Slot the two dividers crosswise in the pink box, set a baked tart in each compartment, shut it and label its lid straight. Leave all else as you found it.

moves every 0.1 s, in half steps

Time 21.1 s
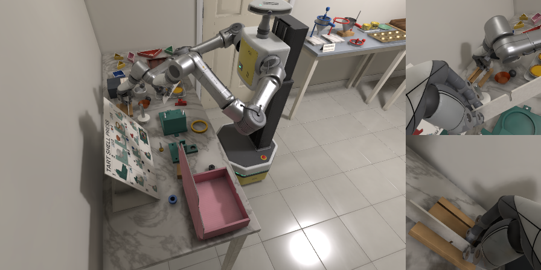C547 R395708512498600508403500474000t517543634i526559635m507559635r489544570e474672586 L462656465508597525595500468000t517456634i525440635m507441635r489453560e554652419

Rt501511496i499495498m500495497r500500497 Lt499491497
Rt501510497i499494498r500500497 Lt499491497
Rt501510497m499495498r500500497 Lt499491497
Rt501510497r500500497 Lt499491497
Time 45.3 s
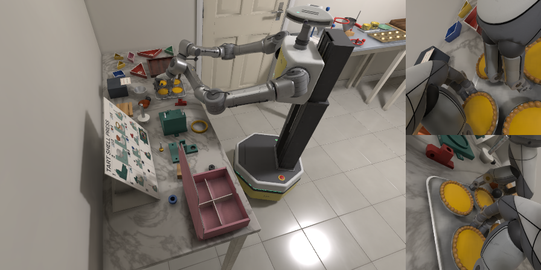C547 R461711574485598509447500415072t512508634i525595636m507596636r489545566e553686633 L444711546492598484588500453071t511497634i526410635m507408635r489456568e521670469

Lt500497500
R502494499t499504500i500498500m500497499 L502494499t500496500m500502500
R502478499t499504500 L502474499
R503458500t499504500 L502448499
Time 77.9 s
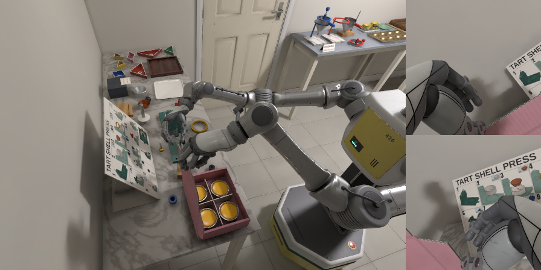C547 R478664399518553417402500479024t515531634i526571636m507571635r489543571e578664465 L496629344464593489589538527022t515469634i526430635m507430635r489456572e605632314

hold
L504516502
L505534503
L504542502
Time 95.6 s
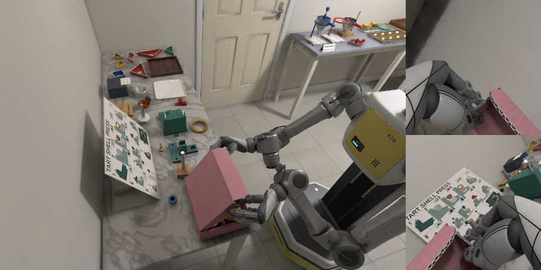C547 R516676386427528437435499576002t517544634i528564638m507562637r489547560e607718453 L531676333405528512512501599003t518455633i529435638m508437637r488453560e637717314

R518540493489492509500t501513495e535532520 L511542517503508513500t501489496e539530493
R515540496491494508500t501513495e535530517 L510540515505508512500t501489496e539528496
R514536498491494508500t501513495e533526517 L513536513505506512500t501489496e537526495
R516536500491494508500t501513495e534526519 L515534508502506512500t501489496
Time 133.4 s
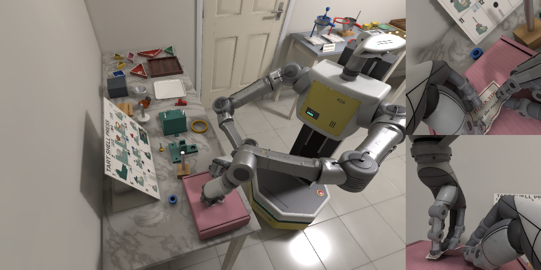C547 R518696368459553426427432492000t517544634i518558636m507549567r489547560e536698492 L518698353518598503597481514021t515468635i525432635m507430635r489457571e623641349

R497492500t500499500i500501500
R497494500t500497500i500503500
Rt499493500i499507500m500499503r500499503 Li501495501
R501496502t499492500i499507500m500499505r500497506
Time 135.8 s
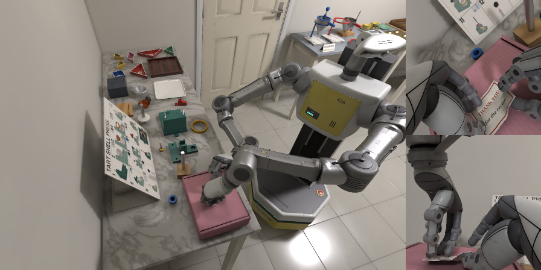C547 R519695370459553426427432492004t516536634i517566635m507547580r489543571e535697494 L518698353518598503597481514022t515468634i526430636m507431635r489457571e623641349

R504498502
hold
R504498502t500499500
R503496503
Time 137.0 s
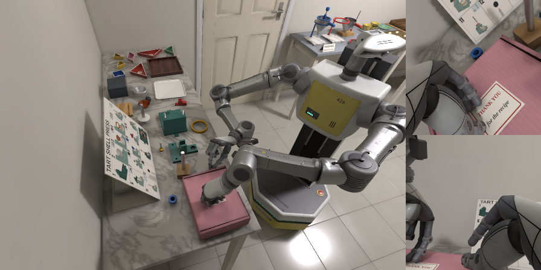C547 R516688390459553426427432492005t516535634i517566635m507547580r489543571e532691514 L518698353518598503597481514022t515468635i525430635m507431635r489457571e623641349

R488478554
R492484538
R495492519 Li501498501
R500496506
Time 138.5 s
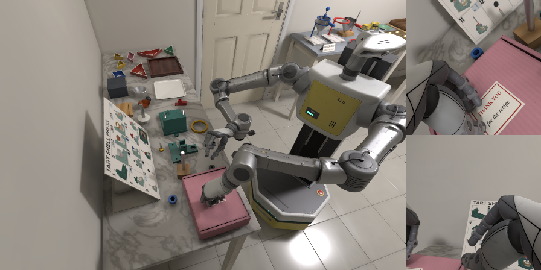C547 R513685395460554426426434491005t516535634i517566635m507547580r489543571e531687519 L518698353518598503597481514022t515468635i526430635m507431635r489457571e623641349

R501516429504500486500e492508426 Li500498501
R500518419506500485500e496508417
R500520419506500485500e500508416
R501518423506500485500e503506422
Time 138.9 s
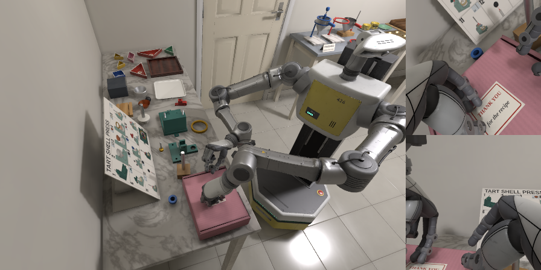C547 R513690379466561428419442489005t516535634i517566635m507547580r489543571e530689503 L518698353518598503597481514021t515468635i525431636m507431635r489457571e623641349

R502518433504500486500e504506434
R503520453504500492500
R505524472
R505522488
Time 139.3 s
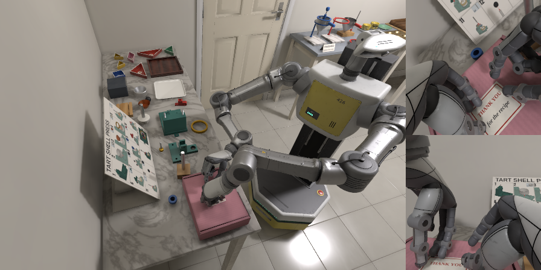C547 R513695369471565430415448488005t516535634i517566635m507547580r489543571e532691492 L518698353518598503597481514022t515468635i525431636m507431635r489457571e623641349

R505518496
R504508499
R506502498
R506500498
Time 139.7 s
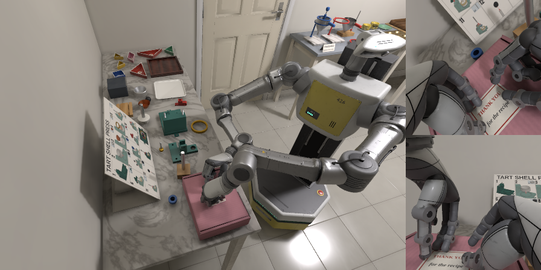C547 R514697368471564429415448488003t516537634i517566635m507547580r489543571e533692492 L518698353518598503597481514022t515468635i525430636m507431635r489457571e623641349

R507500499 Li501498500
R507500499
R507500499t499497501
hold
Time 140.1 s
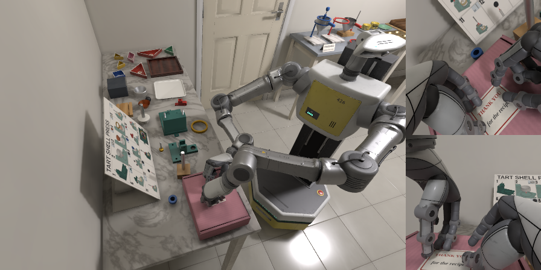C547 R515698368470565430415448488003t516538634i517566635m507547580r489543571e533693492 L518698353518598503597481514022t515468635i526430635m507431635r489457571e623641349

Rt499496501
Rt499495501
hold
Rt499494501
R504502499
R507506499t499494501
R511506501t499493501
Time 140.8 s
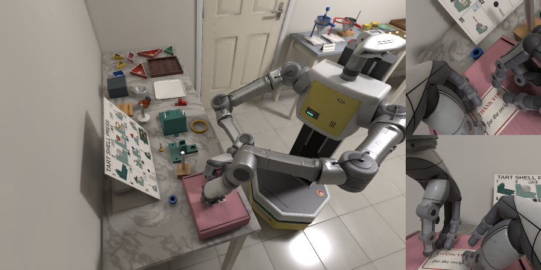C547 R515698368470564429415448488001t517539633i517566635m507547580r489543571e533693491 L518698353518598503597481514022t515468635i526430635m507431635r489457571e623641349

R514504501
R516504500t498491502
R514504498t498490503e500500494 Li500498501
R516504497t498489503
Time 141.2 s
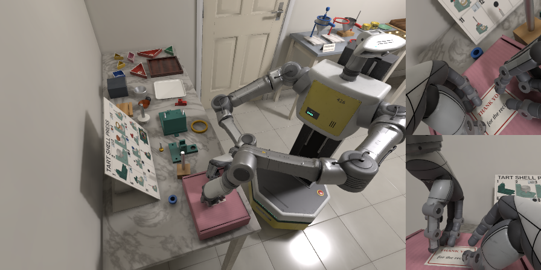C547 R518698368470564429415448488001t517539633i517566635m507547580r489543571e533694491 L518698353518598503597481514022t515468635i526430635m507431635r489457571e623641349

R515502496t498488503
R515504493t498487502
R512504490
Rt498487502
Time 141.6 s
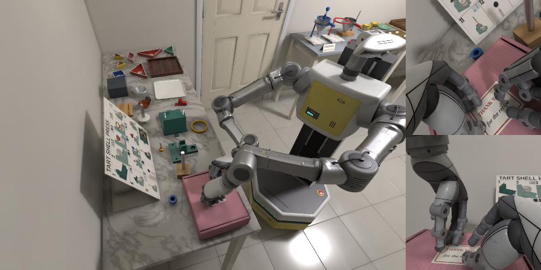C547 R520698367470564429415448488003t516538634i517566635m507547580r489543571e534694489 L518698353518598503597481514022t515468635i525430636m507431635r489457571e623641349

Rt498487502
Rt498486503
hold
R504502499t497483502i500502500 Li501499500
R505484506t496479502i499506500
R506464516t496474501i500509500e489480509 L506500500
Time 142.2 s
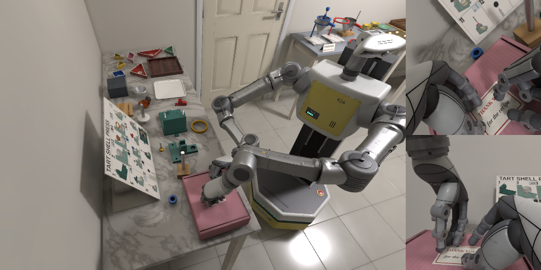C547 R520696367470564429415448488010t515531635i517568635m507547580r489543571e534694489 L518698353518598503597481514022t515468635i526430635m507431635r489457571e623641349

R503444544t496474499i500511500e482470531 L505486503499502498500
R501430570t499489498i500511500e477464553 L505472506500506500500
R501428585t500500499i499511500e477462569 L503472519501516507500i499500500
R501428591t501503500i500511500e480458576 L502486530499528511500i499501500
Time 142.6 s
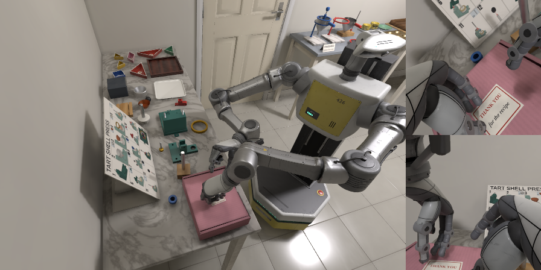C547 R521684380471564429415448488038t512510634i516581635m507547580r489543571e529687499 L518694355517599502598483509022t515468635i526429636m507431635r489457571e624639348

R499434587500500500500t500499500i500511500e483454577 L501498533500534513500
R499440579i500509500 L500502531502534514500
R500452562 L502508527502528512500
R502464546 L504512523502524509500
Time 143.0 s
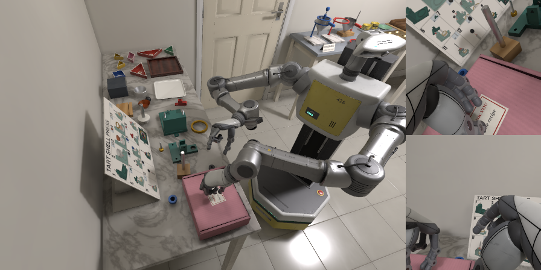C547 R520672396471564429415448488045t512509634i516593636m507547580r489543571e527678514 L517695361508600499599492486022t515468635i525430636m507431635r489457571e626643346

R504480523t500499500 L502518514501514507500
L502524506
R502500499 L503516500
L504504499
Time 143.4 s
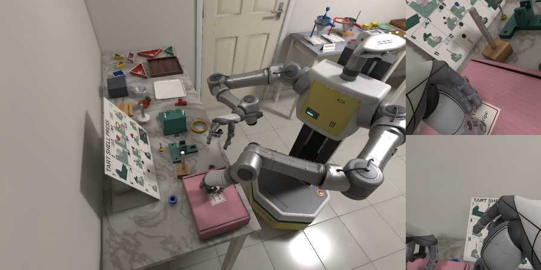C547 R520670399471564429415448488046t512508634i516593635m507547580r489543571e527676517 L517698363505600499598495480021t515468635i525431635m507431635r489457571e627646345

hold
hold
L504480499t500501499i500498500m500499500
L505456496t499504499i501494500m500495500e498472504
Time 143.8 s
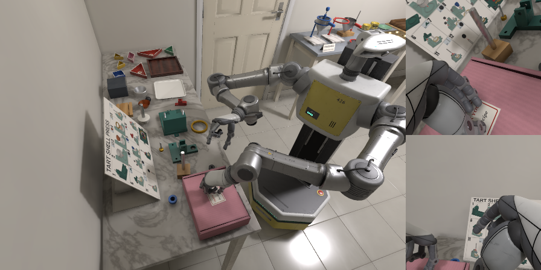C547 R520670399471564429415448488046t512508634i516593635m507547580r489543571e527677517 L517698363505600499598495480022t515469635i525430635m507431635r489457571e627645345

L514432483500502500500t499508500i500492500m500492501e505460496
L527424464501504502500t498510500i500490500m500489500e520464483
L540422445501506502500t498511500i500490500m500489500e533466475
L547428432501506502500t498511500i500489500m500489500
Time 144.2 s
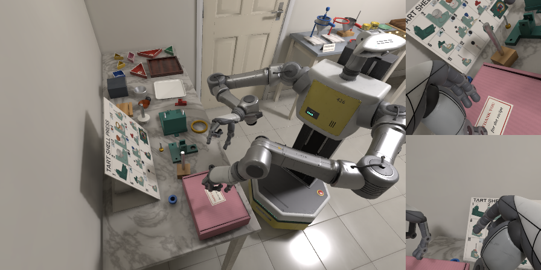C547 R520670399471564429415448488046t512508634i516593635m507547580r489543571e527676517 L522683356504600499597496477043t514478634i526419635m507419635r489457571e632637341

L550430426503508503500t498512500i500489500m500489500
L552432428501508504500t498510500i500490500m500490500
L550436432500506503500i500494500
L542442438501506502500m500497500
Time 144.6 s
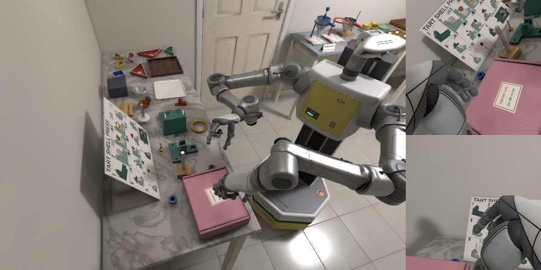C547 R520670399471564429415448488046t512508634i516593635m507547580r489543571e527677517 L532669341501600499596499472067t512491634i526407636m507407635r489457571e642632334

L533454452501504502500
L524468467501504502500
L514482483500502500500
hold
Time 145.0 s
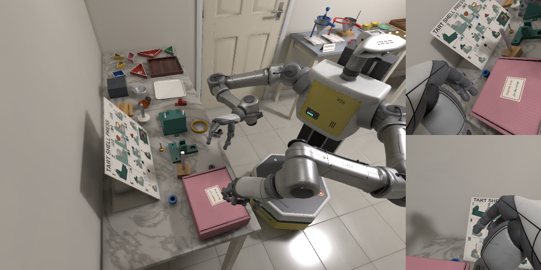C547 R520670399471564429415448488046t512508634i516593635m507547580r489543571e527677517 L536662333500600500595500469069t512492634i526407636m507406635r489457571e645630332

hold
hold
hold
hold
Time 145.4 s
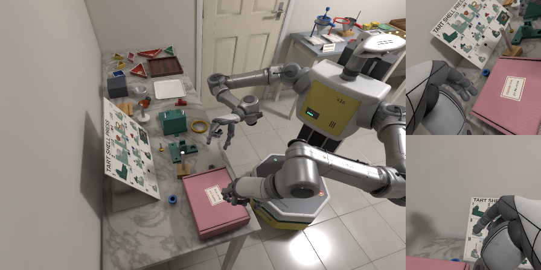C547 R520670399471564429415448488046t512508634i516593635m507547580r489543571e527677517 L536662333500600500595500469069t512492634i526406636m507406635r489457571e645630332

hold
L504498502
hold
hold
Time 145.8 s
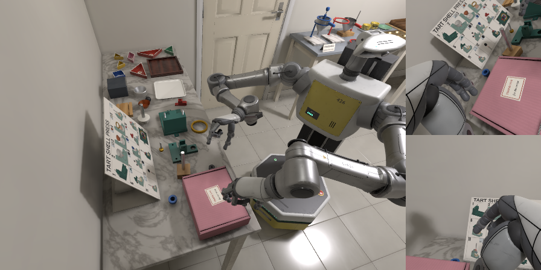C547 R520670399471564429415448488046t512508634i516593635m507547580r489543571e527677517 L536662333500600500595500469069t512492634i526406636m507406635r489457571e645630332

done
